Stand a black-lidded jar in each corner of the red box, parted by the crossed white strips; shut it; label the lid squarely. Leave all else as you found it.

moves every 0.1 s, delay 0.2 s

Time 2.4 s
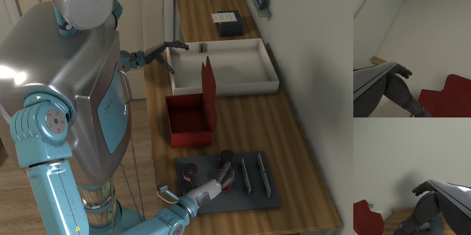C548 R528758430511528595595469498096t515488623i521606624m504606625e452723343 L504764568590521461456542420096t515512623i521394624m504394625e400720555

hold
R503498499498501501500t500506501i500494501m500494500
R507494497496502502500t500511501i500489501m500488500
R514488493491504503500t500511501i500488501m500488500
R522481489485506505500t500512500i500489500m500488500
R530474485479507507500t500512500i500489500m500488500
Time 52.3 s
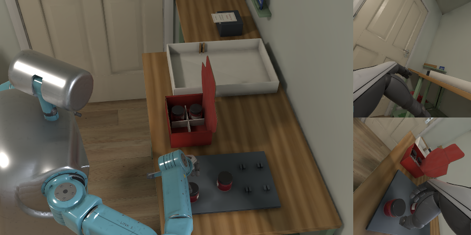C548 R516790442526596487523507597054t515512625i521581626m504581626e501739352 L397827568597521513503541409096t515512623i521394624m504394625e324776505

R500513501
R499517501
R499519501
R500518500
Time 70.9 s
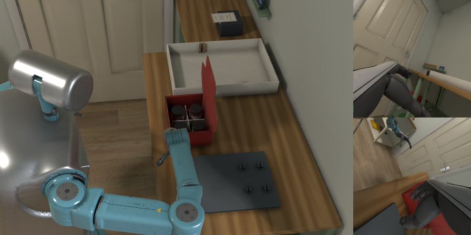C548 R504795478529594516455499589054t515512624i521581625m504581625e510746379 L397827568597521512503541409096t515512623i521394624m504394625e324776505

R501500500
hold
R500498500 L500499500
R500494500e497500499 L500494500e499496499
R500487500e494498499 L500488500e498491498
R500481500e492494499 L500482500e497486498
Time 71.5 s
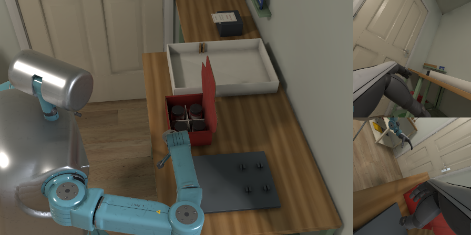C548 R504795478529594516454499589054t515512624i521581625m504581625e509746379 L397827568597521513503541409096t515512623i521394624m504394625e324775505

R499477500500500499500e492490500 L500478500500500499500e495483498
R499473500e492487500 L500472500e493479497
R500473500e492485500 L500473500e493479497
R500476500e492485500 L499476500e495480498
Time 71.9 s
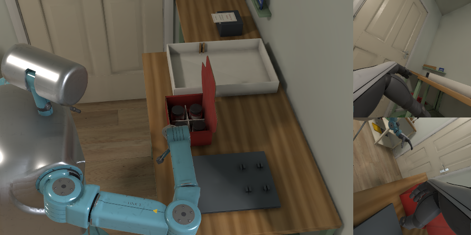C548 R504787478530594516454499589054t515512624i521581625m504581625e506742379 L397819568597520512503541409096t515512623i521394624m504394625e321768504

R500479500e492484500 L500479500e496482499
R500479500e492483500 L500479500e496482499
R500478500e493483500 L500478500e496481499
R500478500e493483501 L500477500e496481499
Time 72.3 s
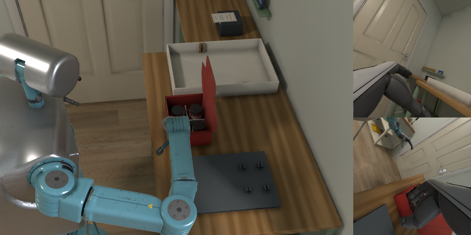C548 R504776478530594516454499589054t515512624i521581625m504581625e503735379 L397808568597520512503541409096t515512623i521394624m504394625e320760503

R500478500e493483501 L500478500e496481499
R500479500e493483501 L500479500e497481499
R500478500e493483501 L500478500e497481499
R500478500e493483501 L500477500e496480498
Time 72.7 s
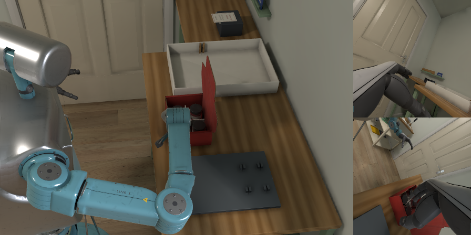C548 R504767478530594516454499589054t515512624i521581625m504581625e500728379 L397799568597520512503542409096t515512623i521394624m504394625e318752503

R501478500e494483501 L500477500e497480498
R500479500e494484502 L500478500e497481499
R500480500e494486502 L500479500e497481499
R500482500500500501500e493488502 L500481500500500501500e498482499
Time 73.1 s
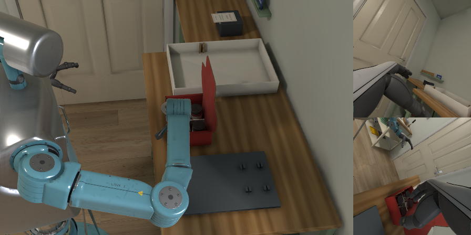C548 R504758478530594516454499589054t515512624i521581625m504581625e497721380 L397790568597520512503542409096t515512623i521394624m504394625e317744502

R501485501e492489502 L500485500e500484500
R501491500e494495502 L500491500e501489501
R500497500e496501502
hold
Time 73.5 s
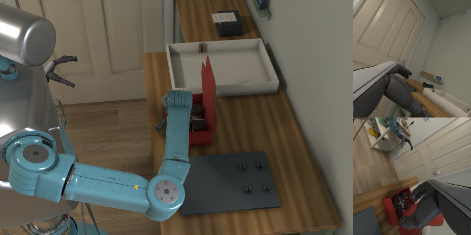C548 R504751478529594516454499589054t515512624i521581625m504581625e494717381 L397783568597521513503542409096t515512623i521394624m504394625e316738502

hold
R500499500
hold
hold
